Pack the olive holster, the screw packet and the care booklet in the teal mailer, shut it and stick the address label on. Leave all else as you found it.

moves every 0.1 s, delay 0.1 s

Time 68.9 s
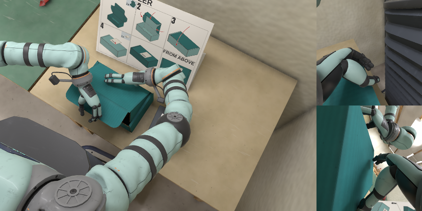C570 R464734356446582520416445495081t506476595i518602596m503603597e505666294 L438723321470584454417500555024t513479605i518443605m504442605e362678353

R498500497499500499500t514501500 L505516509516498490500
R497500497 L505514509516499490500
L504510507513500492500
Rt506498498 L502504503
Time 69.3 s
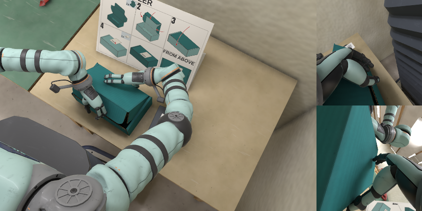C570 R464734355447583519416447494081t517478597i518602596m503603597e506666294 L442732326484595474416500554024t513479605i518443605m502443605e359681350

Rt505499499
Rt503498499
Lm500499500
R498500497500500499500t501498499 L499500501503500498500
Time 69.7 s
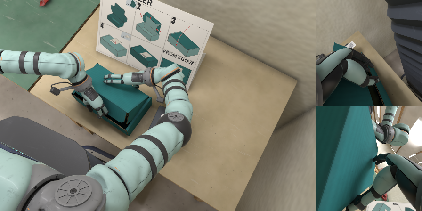C570 R464734355447583519416447495081t518477596i518602596m503603597e506666294 L442733327487597479416500554024t513479605i518443605m502443605e358682349

R497500497500500497500t501499499 L499503503507501496500m501499500e495505495
R497501496500499494500t500500499 L500504504509502494500
R496503495500496491500 L500502503510501493500m501500500
R495505495499494489500t499500500i502498501 L501500503510500494500
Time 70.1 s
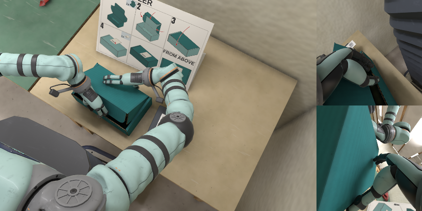C570 R463734355450585518413450494081t516474595i516603595m503603597e508665293 L442735328492599488417500556024t513479605i518443605m503441605e356684347

R495505496498494488500t498505503i503494503m500498501 L500500502508500495500
R495505497497494488500t498512506i503489505m500495501 L499499500506500495500m500501499
R495506497496494488500t499520508i502483507m500493502 L498498498505499496500
R496507498496495487500t500516507i502485507 L497496495504499497500
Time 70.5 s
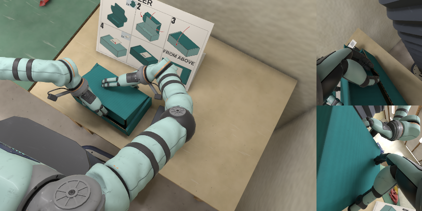C570 R463736353462592512408464487081t513478596i515604595m503601598e507661297 L443735330500600500417500556024t513479605i518443605m504442605e353685346

R496507498495496487500t502511505i502487506m500497501 L495494492
R496507498494496487500t503506503i502490505 L493492491
R496507498494497488500t503502501i502494503m500500501 L493490490
R496505499495498489500t503499499i502497502 L494487491m499500501
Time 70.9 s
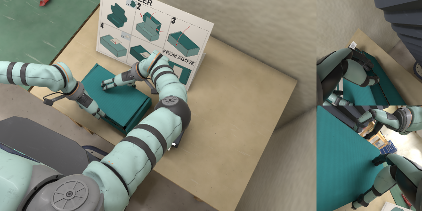C570 R462739353478597503404479483081t510486601i516597599m503597599e504657302 L441734327503600504417500556024t513479605i518443605m504442605e349686344

R497504499495499490500t502497499i501499501m500501501 L495486492499500501500
R498503499496500492500t502497499 L496489494
Rm500499502 L498494497
Rt501495497i500506497m500503499
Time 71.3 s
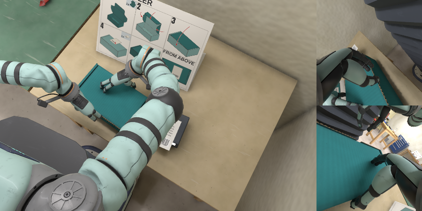C570 R462740353490599495402490483081t512484600i517595600m503599598e500655306 L439729324502600503417500556024t513479605i518443605m503442606e348685345

Rt500495497
hold
R499498499t499499500i500498502m501498502 L499497500t500502500i500497501m500498500
R501485498499500499500t500508505i500491505m500492506 L498488506501500498500t500504500i500496501m500496500
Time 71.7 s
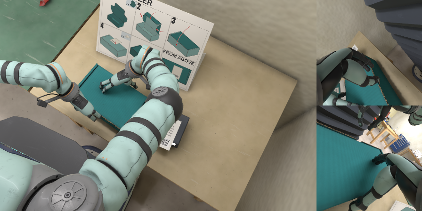C570 R462741353491599495402490483081t513479597i517600597m503602597e500655306 L439728324502600503417500556024t513479605i518443605m503442606e348685346

R505472496496502501500t500511506i500488507m500489507 L497481516504500496500i500496500
R510469484490507505500i500487506m500488506 L494489531509499492500
R514474471483512508500t500506503i500488503m500488503 L491500544513498488500e473499496
R517478461479516511500t500504502i500489501m500488501 L494503550517496486500e475503490
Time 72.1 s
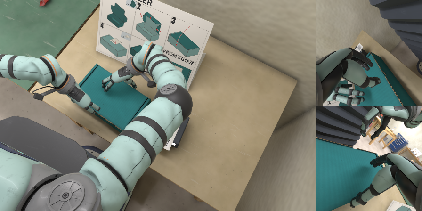C570 R464732349488599488402487489081t512488602i517590604m503592604e507649304 L438724332509599510417502555031t512482605i518439605m503439606e344682348

R518480455476518512500t500509501i500490500m500489500 L500503550519494486500e482505489
R518483455475518513500t500510501i500489500m500487500 L505503545519494487500e490506489
R518487456475517514500t500509500i500488500m500487500 L507503539518495488500e496507489
R517490459475517514500t500511500i500488500m500488500 L507503531516497490500e499507490
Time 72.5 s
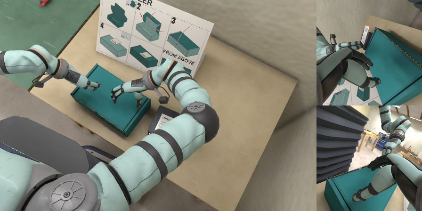C570 R471723331466586463406472521067t512497605i517575605m503577605e520646291 L438725354526590535414506550032t513483605i518438605m503438606e336684344

R516492463475518515500t500512500i501488500m500488500 L505502522512498493500
R514495466475518515500t500512500i501489500m500488500 L502501512507498496500
R513497468476518515500t500511500i500495500m500495500
R512498470476518515500t500511500i500496500m500495500
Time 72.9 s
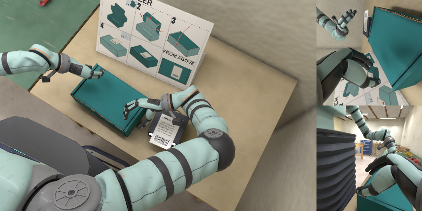C570 R477719314438559448423468555039t512510605i518560605m503562605e527650277 L441726365534579551413506548032t513483605i518438605m503438606e336686341

R511500472477518515500t500502500i500497500m500499500
R510501474477518515500t501514497i499488497m500493498e503512476
R509502475477518516500t500503500i499500500m500498500e501512477
R509503477478518516500t501510498i500496498m500497499
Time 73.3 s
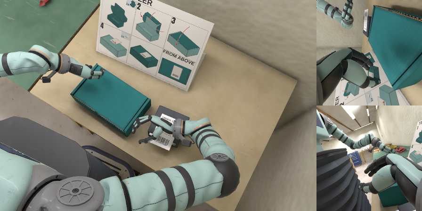C570 R482718302415525454449478583024t513519604i518554605m503557605e529655265 L441726365534579551413506548032t513483605i518438605m503438606e336686341

R508504478478518515500t502518494i500491496m500494498
R506504479477518515500t500498501i501504501m500501501
R506504479477518515500
R507505479478518515500
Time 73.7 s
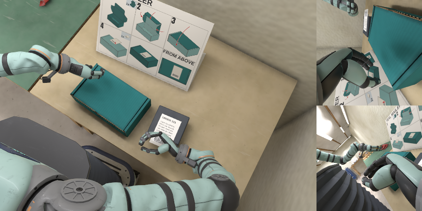C570 R485719294403490477477501597004t514533601i517547602m503552603e529659254 L441726365534579551413506548032t513483605i518438605m503438606e336686341

R506505480478518514500
R506505482477518514500m500501500
R506506483477518514500
R506507484477518514500
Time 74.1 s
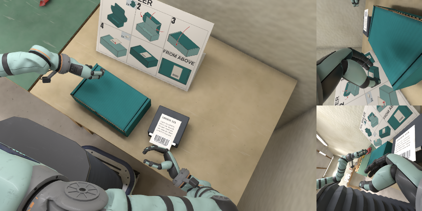C570 R489721287407466512500532595022t513522605i518557605m503556605e529660243 L441726365534579551413506548032t513483605i518438605m503438606e336686341

R506507486477518514500
R506507487477518513500
R506508489476518513500e503491492
R506509492476518513500
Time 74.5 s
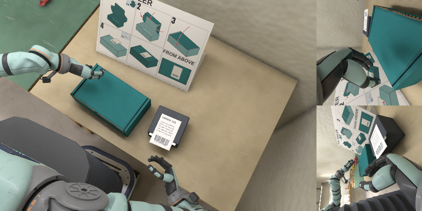C570 R493725282423459549514564575023t513522605i518557605m503557605e530658236 L441726365534579551412506548032t513483605i518438605m503438606e336686341

R505509494476517512500
R505509496475517512500
R506509498475517512500
R506510500476517512500
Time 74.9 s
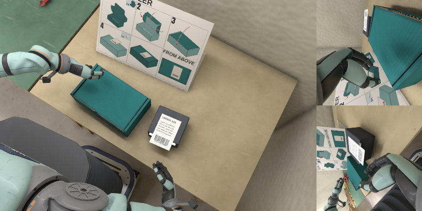C570 R497730280448471580515590542023t513522605i518557605m503557605e531652234 L441726365534579551412506548032t513483605i518438605m503438606e336686341

R506510502476517512500
R505510505477516511500
R504510508480513509500e503491504
R500509516487508506500
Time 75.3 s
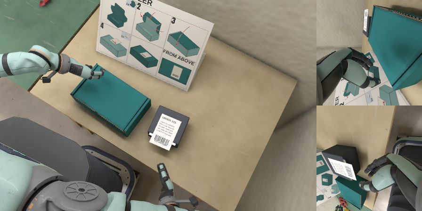C570 R501736281474496597503600505023t513522605i518557605m503557605e533646236 L441726365534579551412506548032t513483605i518438605m503438606e336686341

R497507521493504503500 L499498500
R497503515497502501500
R498500506
hold
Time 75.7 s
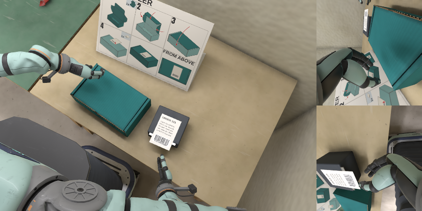C570 R501740288482507598496600492023t513522605i518557605m503557605e534646239 L441726365534579551412506548032t513483605i518438605m503438606e336686341

hold
R497499509
R496500520
R496501521
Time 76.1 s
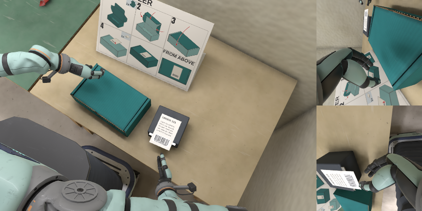C570 R500740290483507598496600492023t513522605i518557605m503557605e534647240 L441726365534579551412506548032t513483605i518438605m503438606e336686341

R496500517
R496499513
R497499509
R498499504
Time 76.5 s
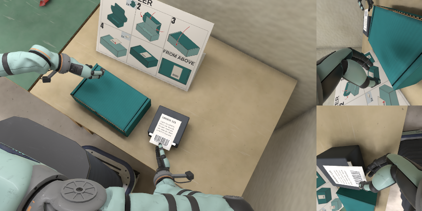C570 R499741298482507598496600492023t513522605i518557605m503557605e534649244 L441726365534579551412506548032t513483605i518438605m503438606e336686341

R499498501
hold
hold
R500499500501493501500
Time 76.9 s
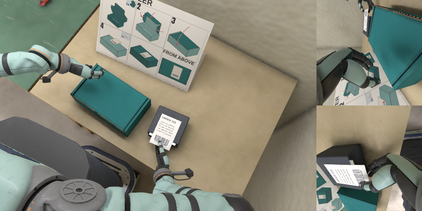C570 R499741299482507598496600492023t513522605i518557605m503557605e534649245 L441726365534579551412506548032t513483605i518438605m503438606e336686341

R501499501501485501500
R502499501501482501500
R502498501500483501500
R501498500500489501500
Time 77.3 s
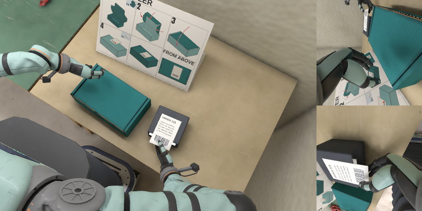C570 R499741300462506592496600492023t513522605i518557605m503557605e534647247 L441726365534579551412506548032t513483605i518438605m503438606e336686341

R500498500500496500500
hold
hold
Rt500506500i500495500m500495500
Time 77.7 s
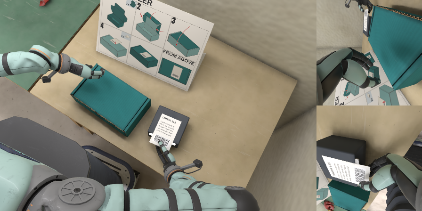C570 R499741300456506590496600492023t513522605i518557605m503557605e535645249 L441726365534579551412506548032t513483605i518438605m503438606e336686341

hold
Rt500506500i500494500m500495500
Rt500506500i500494500m500495500
Rt500505500i500494500m500495500
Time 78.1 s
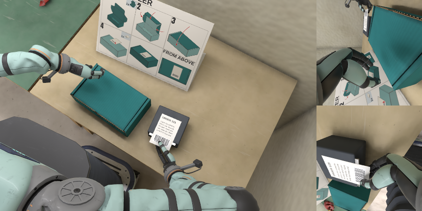C570 R499741300456506590496600492012t513528605i518551606m503552605e535646249 L441726365534579551412506548032t513483605i518438605m503438606e336686341

Rt500505500i500494500m500495500
Rt500506500i500494500m500494500
Rt500506500i500495500m500494500
Rt500504499i499496499m500498499
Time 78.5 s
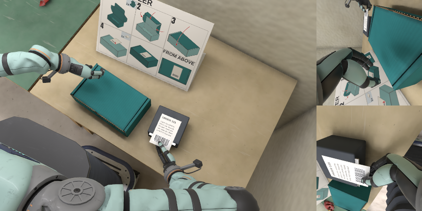C570 R499741300456506590496600492000t513533605i518545606m503545606e535645249 L441726365534579551412506548032t513483605i518438605m503438606e336686341

Rt500507497i499495498m500498499
R497496495t501511495i499493497m500498498
R496492487t501510496
R494483477t501510497i499492497m501496498
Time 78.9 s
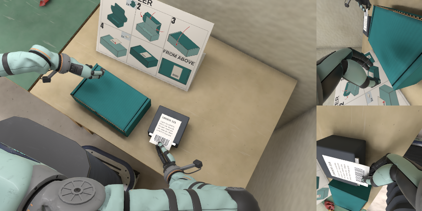C570 R499740299457506590496600492000t513535604i518544606m503545605e535645248 L441726365534579551412506548032t513483605i518438605m503438606e336686341

R492471471
R487466481500500501500e503474483
R480468502500500504500
R475476523500501506500
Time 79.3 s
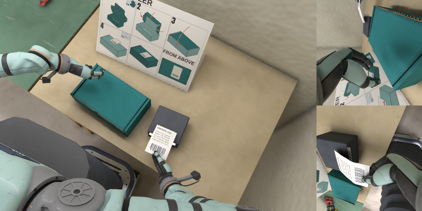C570 R495729290457506590495599491000t513535605i518543606m504545605e536636240 L441726365534579552412506548032t513483605i518438605m503438606e336686341

R474485537499502506500
R475491543498502505500
R475493544498501504500e499509535
R474493543497502502500e497506544
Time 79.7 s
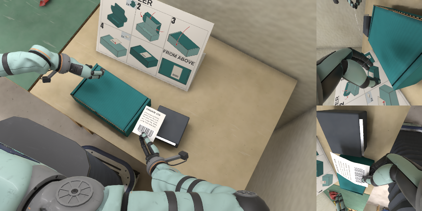C570 R484723307459504591487599489000t513535605i518543606m504544605e536636246 L441726365534579551412506548032t513483605i518438605m503438606e336686341

R474493542496503499500e493503551
R474492542495504496500e488495562
R474493542493506492500
R472494540492506490500
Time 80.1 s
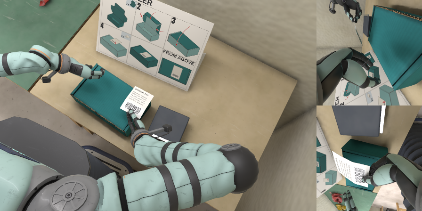C570 R473721326464511593489598484000t513535605i518543606m504544605e533637268 L441726365534579552412506548032t513483605i518438605m503438606e336686341

R468495535493506490500
R467497525495505492500
R469499512497503496500e469500538
R478500503
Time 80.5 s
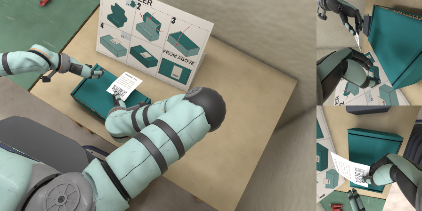C570 R460720339472523593500597476000t513535605i518543606m504544605e520633296 L441726366534579551412507548032t513483605i518438605m503438606e336687341

R490499499
hold
hold
hold
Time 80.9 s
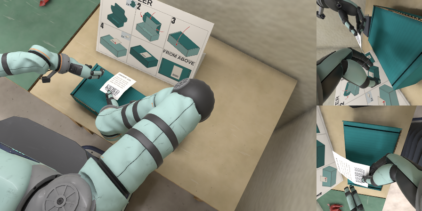C570 R456721340473524593500597475000t513535605i518543606m504544605e514634302 L441726365534579551413506548032t513483605i518438605m503438606e336687341

hold
hold
R500499499
hold
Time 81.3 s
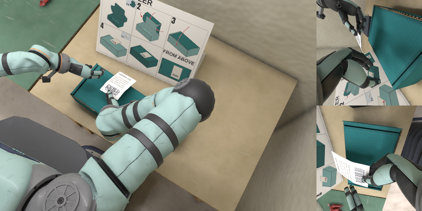C570 R456721340473524593499597475000t513535605i518543606m504544605e514634302 L441726365534579551412507548032t513483605i518438605m503438606e336687341

hold
R495509492495501504500
R489520486490503507500
R488521484489503508500
R490517485490502507500
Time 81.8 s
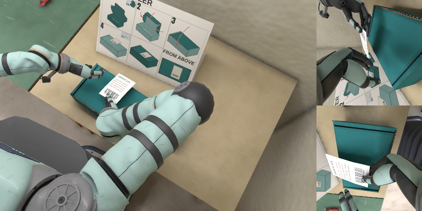C570 R454725337474529592494595468000t513535605i518543606m504544605e514637301 L441726365534579551412506548032t513483605i518438605m503438606e336687341

R492513488492501505500e496506502
R495510491495500504500e495503504
R497505495
R499501498499500500500
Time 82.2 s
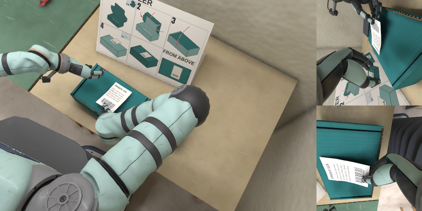C570 R451732332473537589485589458000t513535605i518543606m504544605e513641302 L441726365534579551413506548032t513483605i518438605m503438606e336686341

hold
hold
L513499490500503500500
L526500481501506500500
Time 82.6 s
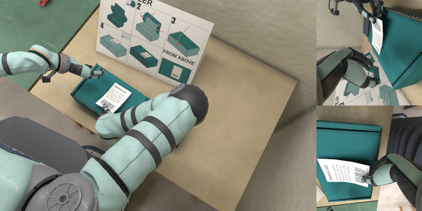C570 R451733332472538588485589457000t513535605i518543606m504544605e513641302 L441726365534579551413507548032t513483605i518438605m503438606e336687341

L533500477501507500500
L535500476500507500500
L533502477500507499500
L528505479500506499500
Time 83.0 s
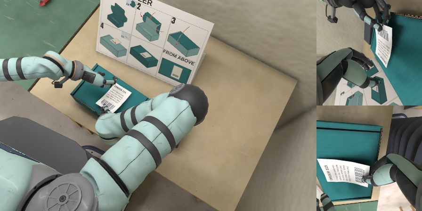C570 R451733332472538588485589457000t513535605i518543606m504544605e512641302 L454727356539578548418506556032t513483605i518438605m503438606e347688341

L517510486500504500500
L507514494
L502514497
L500511499
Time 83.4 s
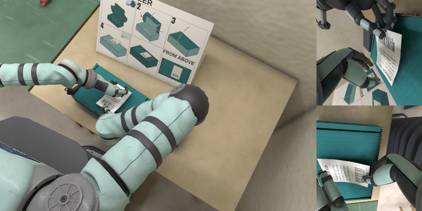C570 R451733331472538588485589457000t513535605i518543606m504544605e512641302 L463732350542578546421506561032t513483605i518438605m503438606e356689340

L499509499e501502496
L499508499e501502496
Le501500499
hold
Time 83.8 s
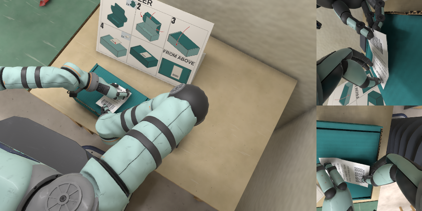C570 R451733332473538588485589457000t513535605i518544606m504544605e512641302 L463737350542578546421507561032t512483605i518438605m503438606e356690339

hold
Rt501505498i500496498m500498499
R499498499t499500500i500500501m500499500
Rt500499500i500501500m500501500 Lt501500499i501500500
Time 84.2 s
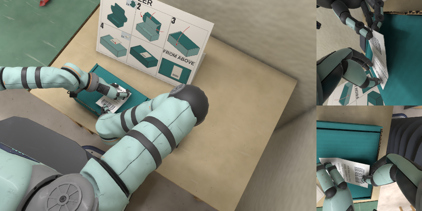C570 R451733331472538588485589457000t513535605i518544606m504544605e512641302 L463737350542578546421507561032t512483605i517438605m503438606e356690339

Rt500498500i500502500m500502500 Lt502500499
Rt500498500i500502500m500503500
Rt500497500i500503500m500503500
Rt500492500i500509500m500508500
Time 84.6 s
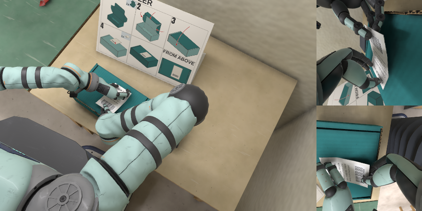C570 R451733332472538588485589457000t513533605i518546606m504546605e512641302 L463737350542578546421507561032t513483604i517438605m503438606e356690339

Ri500510499 Lt501501501i501500501
Ri499509499
Ri499506499m499503500
Ri499500500 L499501500i501500500
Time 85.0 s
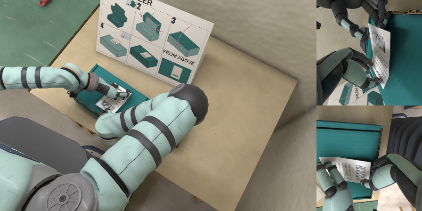C570 R451733332472538588485589457016t513526605i518555605m504554606e512641302 L463737350542578546421507561032t513483604i518438606m503438606e356690339

Ri500497500m499501499
R498498497498500502500e498496503
R495498494494500505500e493489509
R493497491491500507500m500498500e491484512
